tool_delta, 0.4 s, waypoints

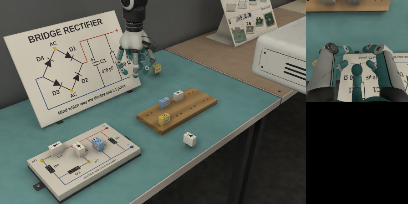R -61 524 1060, -1 100 -1, -98 -1 20, 46, tips 0 -37 146, 35 -11 147, 21 28 146, 12 -17 93, -32 -10 146. Camera 632, 0 53 85, 100 -1 0

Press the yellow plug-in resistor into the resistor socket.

R341452513500499500501t500501500i501500500m500500500r500500500l500500500
